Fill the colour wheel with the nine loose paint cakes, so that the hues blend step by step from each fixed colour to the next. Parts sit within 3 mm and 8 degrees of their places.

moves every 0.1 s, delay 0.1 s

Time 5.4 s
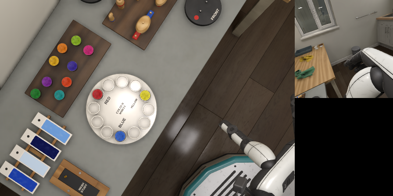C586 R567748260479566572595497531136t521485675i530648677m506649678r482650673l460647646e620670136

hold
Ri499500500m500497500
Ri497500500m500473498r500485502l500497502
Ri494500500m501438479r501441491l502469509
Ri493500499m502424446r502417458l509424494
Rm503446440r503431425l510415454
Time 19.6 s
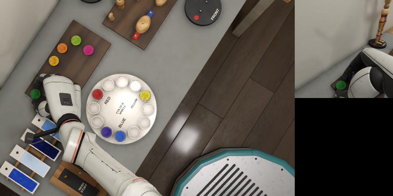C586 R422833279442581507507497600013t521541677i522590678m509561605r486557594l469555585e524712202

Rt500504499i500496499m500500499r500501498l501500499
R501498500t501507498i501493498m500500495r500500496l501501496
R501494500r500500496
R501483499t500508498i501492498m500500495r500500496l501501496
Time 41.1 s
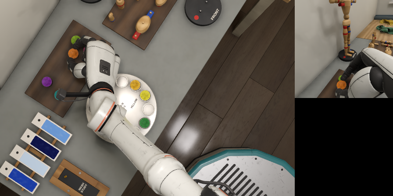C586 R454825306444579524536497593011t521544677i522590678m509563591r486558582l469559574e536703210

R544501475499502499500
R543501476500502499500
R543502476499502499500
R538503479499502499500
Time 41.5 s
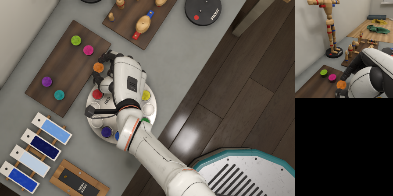C586 R472824295446580526538496592012t521543677i522590678m509564589r486560580l469560572e543693205

R530504484499502499500
R520504488
R511502494500501500500
hold
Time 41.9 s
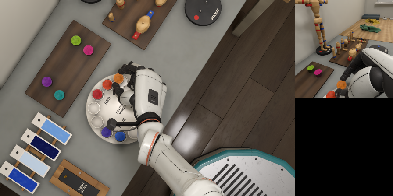C586 R485826288447581526541497591012t521543677i522590678m509564589r486560580l469560572e547689203

hold
hold
R502506499t501507498i500493498r500501500
R502512498t501506499i500494499m500500501l501499501
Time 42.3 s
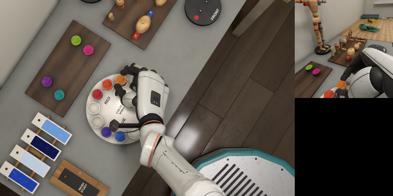C586 R486826288447580527541497591012t521543677i522590678m509564589r486560580l469560572e547689203

R501513499t501505499i500495499m500499502r500500501l501499502
R501509499500500500500m500499503r500499502
Rm500499504r500499503l501499502
R501500500l501499502
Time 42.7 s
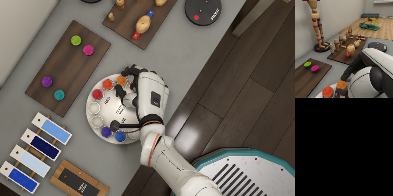C586 R486831287447581527541497591012t521543677i521590679m510563591r486560581l469559574e545692205

Rt501504499m499500503r500500502l501499502
Ri501495499
Rt500503499i500496499m500500501
Rt500501500i500499500
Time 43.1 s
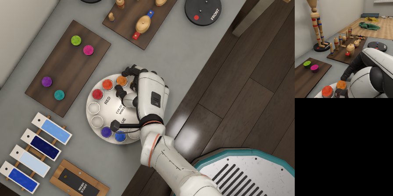C586 R486832287447581527541497591012t522543677i522590679m509562594r486559584l470557576e544692206

R500500499t500499500i500501500m501500499r500500499l500500499
Rt500499500i500501500m500500499
Rt500498500i500502500
R501498500t500498500i499503500
